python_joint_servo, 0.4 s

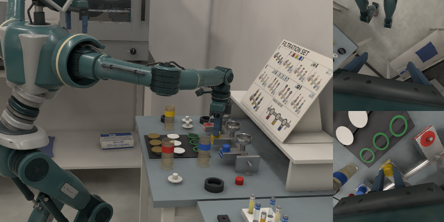R joints 88 79 -95 85 -90 83 -109, 425 -521 834, 0 -1 -100, 91 41 0, 24. L joints 144 48 -103 115 -46 101 -113, 307 186 1120, 0 0 -100, 0 100 0, 110. Torso joints 306. Base. Camera -724 -1324 1391, 69 64 -33, 69 -72 5
right.servo_j([1.529, 1.382, -1.652, 1.476, -1.570, 1.449, -1.895])
right.gripper.move(0.024)
left.servo_j([2.520, 0.845, -1.794, 2.013, -0.798, 1.761, -1.970])
left.gripper.move(0.110)
torso.move(0.306)
base.move(0.000, 0.000, 0.000)

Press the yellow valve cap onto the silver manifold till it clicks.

right.servo_j([1.525, 1.371, -1.707, 1.464, -1.560, 1.394, -1.907])
right.gripper.move(0.000)
left.servo_j([2.515, 0.835, -1.795, 2.005, -0.799, 1.760, -1.970])
